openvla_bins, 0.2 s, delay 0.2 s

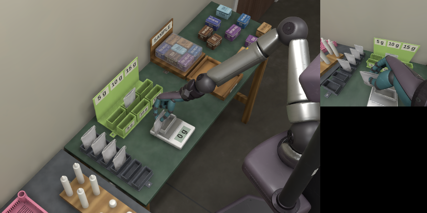R -2 43 1627, -33 86 38, -84 -46 30, 5, tips 15 36 124, 24 56 125, 6 57 125, -10 41 58, -21 41 52. Base. Camera 1497, 0 -59 -81

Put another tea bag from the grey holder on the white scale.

140 115 140 126 128 131 0 128 128 128 128 128 128 128 128 128 128 128 128 128 128 128 128 128 128
